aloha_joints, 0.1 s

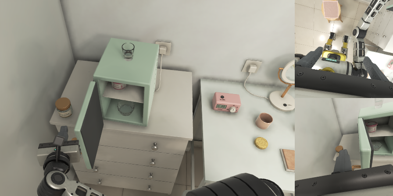R joints 61 -13 20 60 89 75 57, 626 -396 1083, 24 -94 -26, -97 -25 0, 0. L joints 159 -5 -105 53 -22 115 -115, 275 -50 1352, 0 0 -100, 0 -100 0, 110. Torso joints 395. Camera 341 5 1754, 4 -65 -76, -99 -11 4
[2.769, -0.086, -1.824, 0.924, -0.375, 2.007, -2.004, 1.00, 1.064, -0.234, 0.344, 1.051, 1.547, 1.315, 0.990, 0.00, 0.395]

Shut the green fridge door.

[2.769, -0.086, -1.824, 0.924, -0.375, 2.007, -2.004, 1.00, 1.057, -0.234, 0.346, 1.052, 1.547, 1.312, 0.995, 0.00, 0.395]
